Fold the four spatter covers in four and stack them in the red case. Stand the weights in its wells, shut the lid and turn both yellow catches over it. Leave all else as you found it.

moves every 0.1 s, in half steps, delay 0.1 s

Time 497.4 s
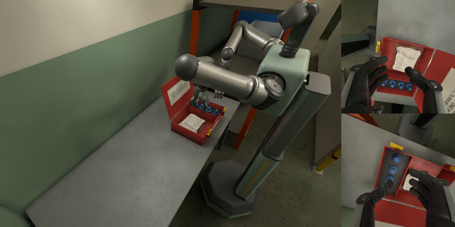C543 R593683495500600500481500402035t500480645i523534646m500532647r477534646e631581550 L549672444500600500410499544039t500524645i523469647m500467646r477470646e524570381

B456501500
B470500500
B485500500
hold
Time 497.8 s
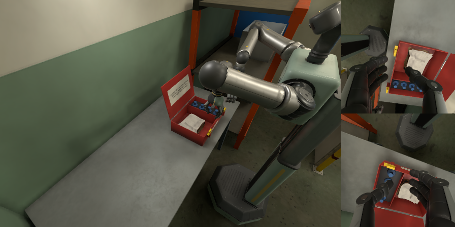C543 R607682485500600500481500402035t500480645i523534646m500532647r477534646e643582541 L563672433499600500410499544039t500524645i523469647m500467646r477470646e535570373

hold
hold
R507496495
hold
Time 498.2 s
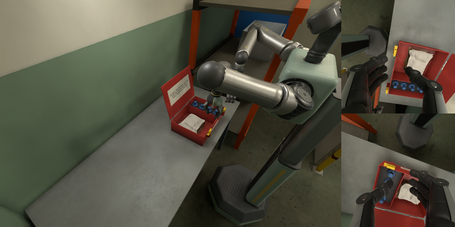C543 R605683487500600500481500402035t500480645i523534646m500532647r477534646e643582542 L561673435500600500410500544039t500524645i523469647m500467646r477470646e535570373

hold
hold
hold
hold
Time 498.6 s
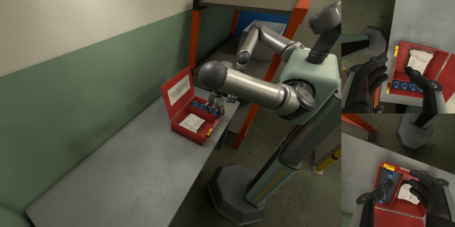C543 R607683485500600500481500402035t500480645i523534646m500532647r477534646e643582541 L563673434500600500410500544039t500524645i523469647m500467646r477470646e535570373

R496494502500496500500t500494500i500493500m500494500r500493500 L492490506501500502500t500505500i500503499m500505500r500502500
R492486501500492500500t500491500e499474494 L483476512502502504500t500509500i500500499m500501500r500498500
R486478504500486500500m500495500e496462486 L474464520502504504500t500510500i500498499m500499500r500497500
R481474506500482500500e500464489 L463458525504504505500i500497500r500496500
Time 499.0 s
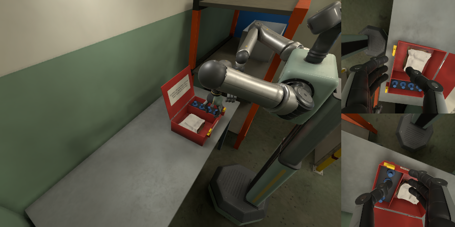C543 R604681486500600500485500401035t500475645i523529646m500528647r477528647e642577540 L559670436498600501411498545042t500529645i523470646m500470646r477470646e536568373

R475472508500482500500e498478490 L454452530505504507500
R471470508500480500500e499482492 L451450534503504507500
R472468510500478500500 L452448536503504507500
R473470509500478500500 L453448533505504507500
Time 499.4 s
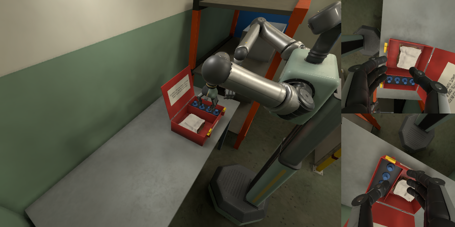C543 R598675488500600500500500400038t500471645i523527646m500527647r477527646e643572538 L549659443494600504412493547049t500534645i523467646m500467646r477467646e538562373

R473470509500478500500 L451448534505506507500e515470509
R473468507500480500500 L451450534503506507500e522458517
R473468507500480500500 L450454536503504507500e521464524
R475472507499478498500 L448464537504504505500e513482525
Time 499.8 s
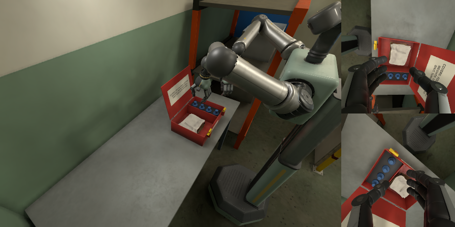C543 R593669490500600500515499401038t500471645i523527646m500527647r477527646e642569537 L539650450490599507414488550050t500535645i523467646m500467646r477467646e541557374

R472472505499478498500 L443474544504504505500
R470472502497480497500 L441482545503504507500
R470472502497480497500 L440486547503504507500
R472472501497478497500 L440488547503504507500
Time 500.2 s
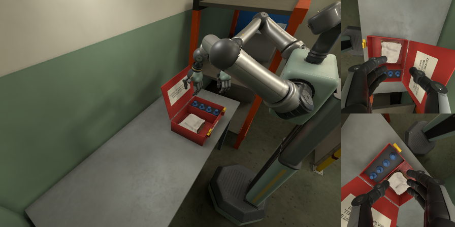C543 R585662492502600498532497405038t500471645i523527646m500527647r477527646e640565534 L524643461486599510417483553050t500535645i523467646m500467646r477467646e544554383

R472472501496478495500 L442488547505504507500
R472472501496480495500 L442486547505504507500
R472474501497480497500e483472470 L442486547503504507500
R472474501497478497500e482462464 L442488547503504507500
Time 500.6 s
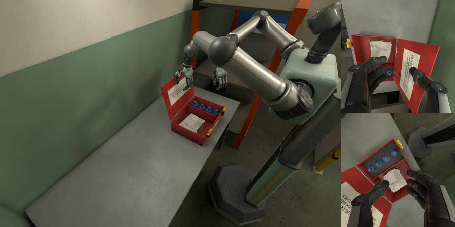C543 R579656492506600495547493412038t500471645i523527646m500527647r477527646e637560529 L511641471483598513419479555050t500535645i523467646m500467646r477467646e545556393

R470474502496478495500e478472464 L443490546505504507500
R470476500494478496500e476486469 L446496542504504505500
R469478498492474497500 L449504539502502506500
R469480498491470495500 L454510535502500506500
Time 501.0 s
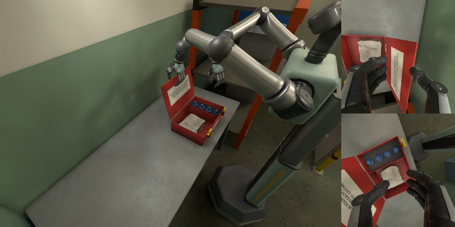C543 R572651493509599493562488422038t500471645i523527646m500527647r477527646e632555522 L497640482479597515422474557050t500535645i523467646m500467646r477467646e548560405

R471482499491470493500 L459512531
R472484497491474495500 L462510527503500503500
R479486496492480497500 L470510521
R488490497495484498500 L482506514502500504500
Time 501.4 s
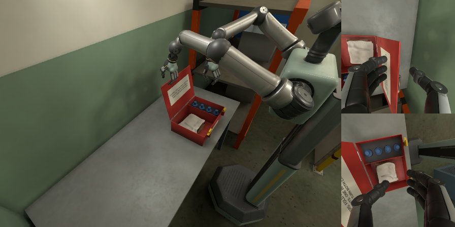C543 R565647492515598488576481438038t500471645i523527646m500527647r477527646e626554514 L488642489478596517422472557050t500535645i523467646m500467646r477467646e550567416

R495494498 L494502507
hold
hold
hold
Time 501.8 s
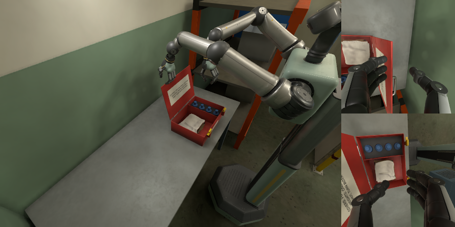C543 R563646492517598488579479442038t500471645i523527646m500527647r477527646e625554513 L486643490476596517423471557050t500535645i523467646m500467646r477467646e551569418

L503498497
hold
hold
hold
L507500495
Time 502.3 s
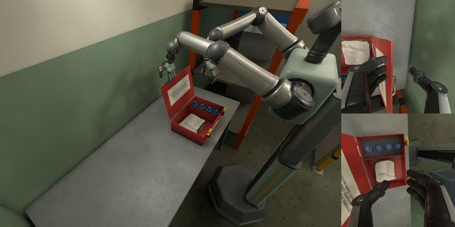C543 R563647492517598488579479442038t500471645i523527646m500527647r477527646e625554513 L486643490476596517423471557050t500535645i523467646m500467646r477467646e551569418

R506500498 L508500494
L507498495
hold
hold
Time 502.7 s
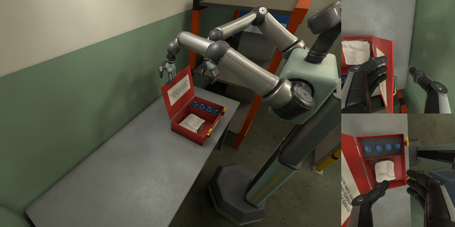C543 R564647492517598488579479442038t500471645i523527646m500527647r477527646e625554513 L486643490476596517423471557050t500535645i523467646m500467646r477467646e551568417

hold
L506500498e500518511
R504498498 L505504496
L505508496
L507508495
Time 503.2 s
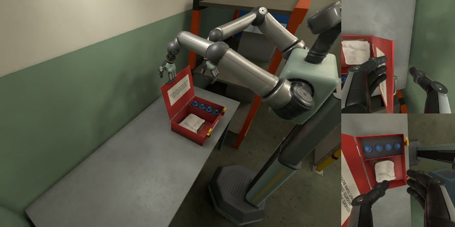C543 R564647492517598488579479442038t500471645i523527646m500527647r477527646e625554513 L486644490476596517423471557050t500535645i523467646m500467646r477467646e550570417

L507508495
L507508495499500498500e499522507
L507510495
L507512495
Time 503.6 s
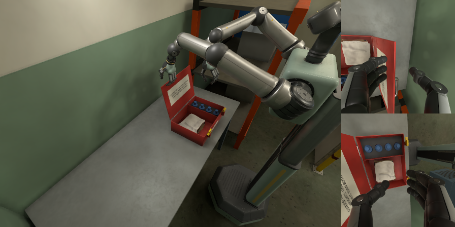C543 R564647492517598488579479442038t500471645i523527646m500527647r477527646e625554513 L487646490477596517423472557050t500535645i523467646m500467646r477467646e549572416

L507510495
L507508495
L507508495
L507510495499500498500
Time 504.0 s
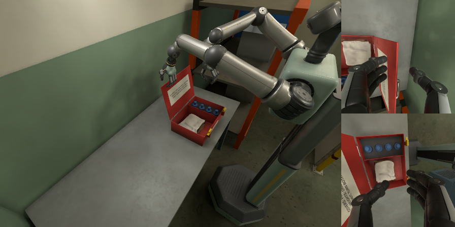C543 R564647492517598488579479442038t500471645i523527646m500527647r477527646e625554513 L488649489477596517423472557050t500535645i523467646m500467646r477467646e548572415

L507510495
L507510495
L507510495
L507508495
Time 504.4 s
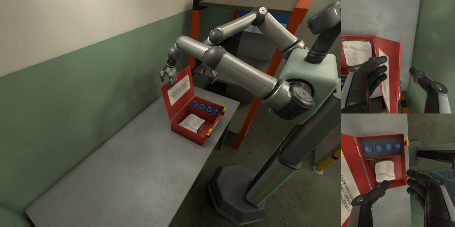C543 R564647492517598488579479442038t500471645i523527646m500527647r477527646e625554513 L488651489478596516422473557050t500535645i523467646m500467646r477467646e547573415

L507508495
L507510495499500498500
L505510496
L505508496
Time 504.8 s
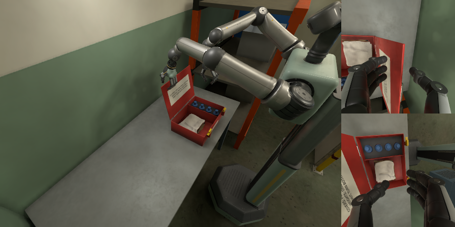C543 R564647492517598488579479442038t500471645i523527646m500527647r477527646e625554513 L489654488479596516422474557050t500535645i523467646m500467646r477467646e547574415

L507508495
L507508495
L505506496
L506504498
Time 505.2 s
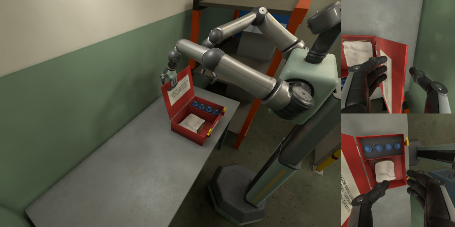C543 R564647492517598488579479442038t500471645i523527646m500527647r477527646e625554513 L489656488479596516422474557050t500535645i523467646m500467646r477467646e546575413

hold
hold
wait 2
Lt500498500i500502500m500501500r500502500
L508496494499500498500t500495500i500505500m500505500r500505500
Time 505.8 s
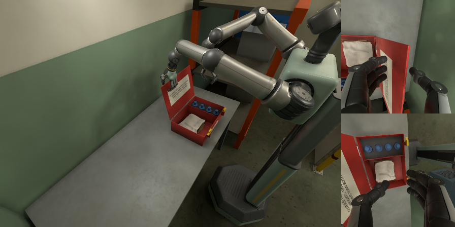C543 R564647492517598488579479442038t500471645i523527646m500527647r477527646e625554513 L489656488479596516422474557050t500534645i523467646m500467646r477467646e546575413

L511494491t500491500i500509500m500508500r500509500
L511494491t500489500i500511500m500511500r500511500
L511496491t500488500i500512500m500511500r500512500
L513496490t500499500i500501500m500500501r500501500
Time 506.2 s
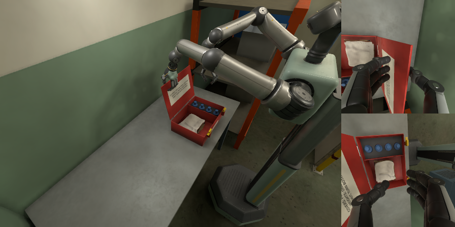C543 R564647492517598488579479442038t500471645i523527646m500527647r477527646e625554513 L491655486480597516422474557031t500526645i523478647m500477646r477478647e545574411

L513496490t500497499i500499500m500499500r500499500
L513496490t500492497i500500499m500500499r500500499
L513496490499498498500t500485495i500505498m500506498r500505498
L511494491t500486495i500506498m500506498r500506498
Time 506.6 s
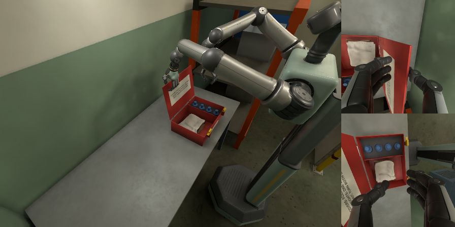C543 R564647492517598488579479442038t500471645i523527646m500527647r477527646e625554513 L493655485480597515421475557025t500520643i523479646m500478646r477479646e544572409

L511496491t500487495i500508498m500508498r500508498
L513496490t500490497i500507499m500507499r500507499
L513496490i500506499r500506499
L511496491501500502500t500494499i500505500m500505500r500505500
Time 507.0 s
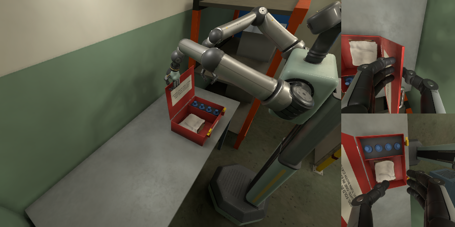C543 R564647492517598488579479442038t500471645i523527646m500527647r477527646e625554513 L495655483480597515421475556006t500510640i523486644m500486644r477487644e543571406

L511496491t500494499i500506499m500504500r500504500
L511496491t500495499
L511498491t500496499i500504499m500502500r500502500
L511498491t500499500i500503500m500501500r500501500
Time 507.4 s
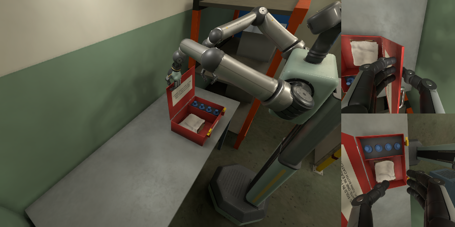C543 R564647492517598488579479442038t500471645i523527646m500527647r477527646e625554513 L497654482480597515421475556004t500510642i523488645m500488645r477489645e542570404

L511498491t500501501i500501501m500499501r500499501
L508498494t500502501i500500501m500498501r500498501
Lm500499501r500499501
Lt500502501
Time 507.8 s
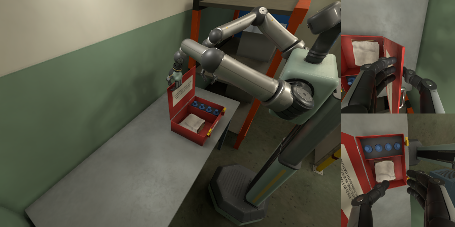C543 R564647492517598488579479442038t500471645i523527646m500527647r477527646e625554513 L498654481480597515421475556009t500513643i523487646m500487646r477487646e542570402

Lt500502501
Lt500504501i500497500m500498500r500497500
Lt500504501
L502498499t500505502i500496501m500497501r500496501
hold
L503498501t500502501
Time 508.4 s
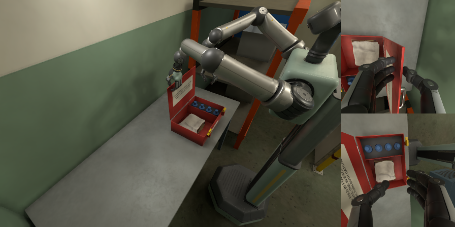C543 R564647492517598488579479442038t500471645i523527646m500527647r477527646e625554513 L498654481480597515421475556015t500517645i523484647m500484647r477484647e542570403

hold
L504498498
hold
L506498498
L510498493
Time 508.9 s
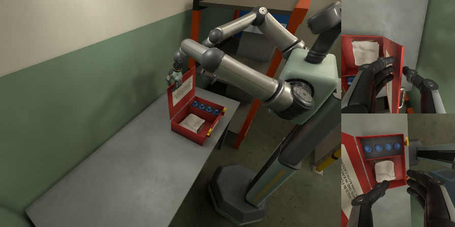C543 R564647492517598488579479442038t500471645i523527646m500527647r477527646e625554513 L498654481480597515421475556017t500518645i523483647m500484647r477483647e542570403

L512498493501500502500
hold
hold
hold
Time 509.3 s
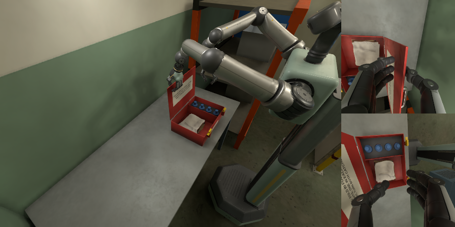C543 R564647492517598488579479442038t500471645i523527646m500527647r477527646e625554513 L499654480479597515422474556017t500518645i523483647m500484647r477483647e541570401

L508500494t500503500i500498500m500498500r500498500
L517500488
L523498484501500502500
L528500479
L531502476501502502500
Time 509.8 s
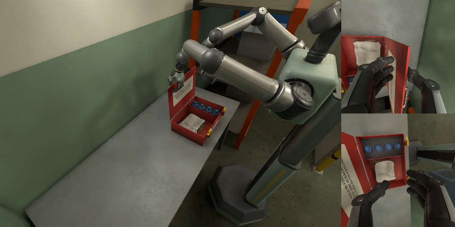C543 R563647492517598488579479442038t500471645i523527646m500527647r477527646e625554513 L502654479479596516422473556021t500521645i523482647m500482647r477482647e540569398

L535502474501502502500
L535502474501500502500
L533502475501500502500t500499499
L534504477501500502500
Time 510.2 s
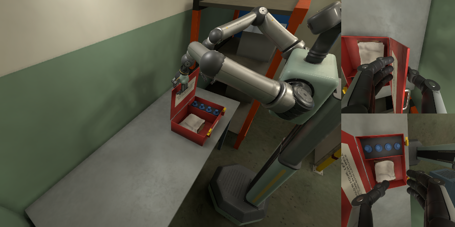C543 R564647492517598488579479442038t500471645i523527646m500527647r477527646e625554513 L509655473477596517423472556022t500521645i523482647m500482647r477482647e538568389

L534506477
L534506477501500502500
L534506477
L534508477503500501500
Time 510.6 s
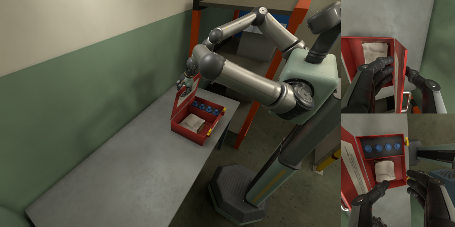C543 R564647492517598488579479442038t500471645i523527646m500527647r477527646e625554513 L516657468476595517423470556021t500520644i523482647m500482647r477482647e537568384

L534510477
L532512478501500502500e499498487
L530512479501500502500
L532512478502500504500i500501499
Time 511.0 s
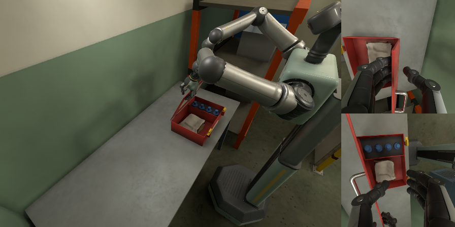C543 R563647492517598488579479442038t500471645i523527646m500527647r477527646e625554513 L522659463474595519423468556021t500520644i523481647m500481647r477482647e537568380

L532516478502500504500
L531516480503500503500
L530516479
L530518479502500504500
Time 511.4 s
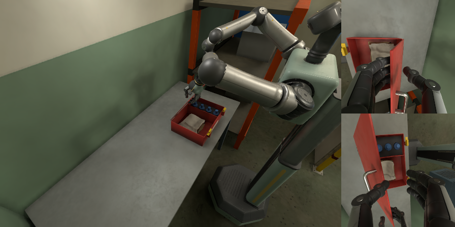C543 R564647492517598488579479442038t500471645i523527646m500527647r477527646e625554513 L528663459472594520424466555021t500520644i523481647m500481647r477482647e536569377

L529520481502500504500m500500499
L529520481502500504500
L529520481502500504500
L526522480502500504500t500500501
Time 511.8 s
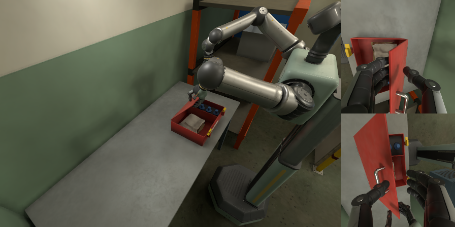C543 R564647492517598488579479442038t500471645i523527646m500527647r477527646e625554513 L535668454470593522425463555022t500520644i523481647m500481647r477481647e535572376

L526522480503500503500
L527522482i500502500m500501500
L526524485502500504500i500503499
L524524485e498508510
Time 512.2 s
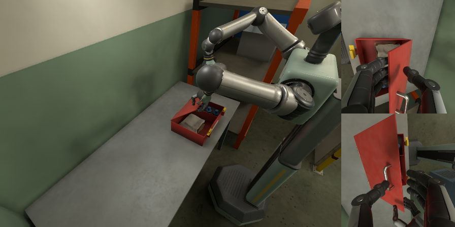C543 R564647492517598488579479442038t500471645i523527646m500527647r477527646e625554513 L540673450468592524426460554022t500520645i523480647m500481647r477481647e534575376

L521522487501500502500m500502500
L518516490503500501500
L514512492
L508504494501500502500
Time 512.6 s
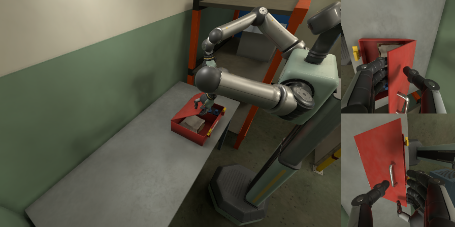C543 R564647492517598488579479442038t500471645i523527646m500527647r477527646e625554513 L544678448467591525426458553022t500520645i523481647m500481647r477481647e533577376

hold
hold
L503498501
hold
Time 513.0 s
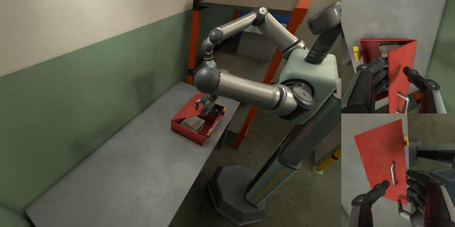C543 R564647492517598488579479442038t500471645i523527646m500527647r477527646e625554513 L544679447466591525427458553022t500520645i523481646m500481647r477481647e533577377

hold
R501504497t500501500i500499500m500498500r500498500 Lm500501499
R498512494t500504500i500496500m500496500r500496500
R492520492501500502500i500498500m500498500r500498500 Li500503500
R490524491t500501500i500499500m500499500
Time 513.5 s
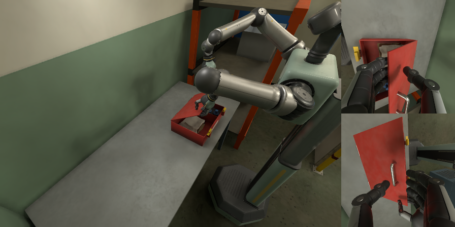C543 R562649491516598488579480442033t500474645i523525646m500524647r477524646e624556512 L544679447466591525427458553022t500520645i523481647m500481646r477481647e533577377

R489528489501498502500m500499500
R488530488t500506498i500497499m500496499r500496499 Li500503499
R488530488501498502500t500501500i500499500m500499500r500499500 Lm500502500
R488532488502500504500t500502500m500499500r500499500
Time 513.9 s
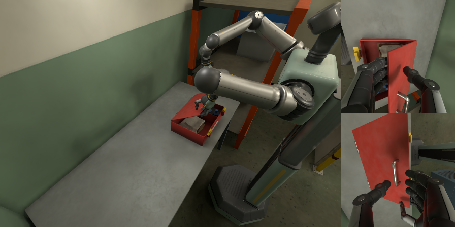C543 R559656489516598489580481443028t500476644i523524646m500522646r477522646e620560511 L544679447466591525427458553022t500520645i523481647m500481646r477481647e533577377

R489532489502500504500t500507498i500497499m500496499r500497499
R491532489t500499500i500501500m500499500r500501500
R493532490501498502500t500499501i500499501m500501501
R499534492m500502501r500502501
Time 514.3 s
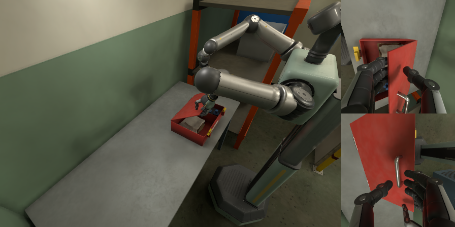C543 R556664486514598490581482444026t500478644i523523646m500521646r477522646e616565510 L544679447466591525427458553021t500520645i523481647m500481647r477481647e533577377

R502532495
R506530493 Lm500502499
R507522495
R505516496
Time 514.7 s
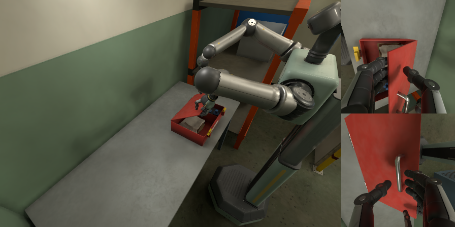C543 R556670485514598490581483444029t500476645i523523647m500522647r477524647e615569510 L544679447466591525427458553021t500520645i523481647m500481647r477481647e533577377

R504508498 Li500503498
hold
hold
R504498500 Li500503499
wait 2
R503498501
hold
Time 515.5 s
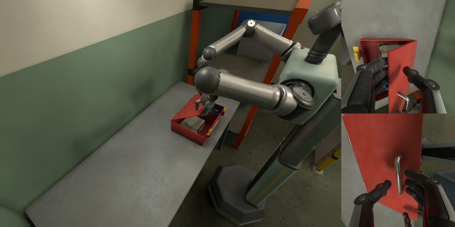C543 R556671485514598490581483444029t500476645i523523647m500522647r477524647e615570510 L544679447466591525427458553021t500520645i523481646m500482646r477481647e533577377

hold
R504498500
hold
Li500503500
R504502500 Lm500501500
R504504500
R506506499
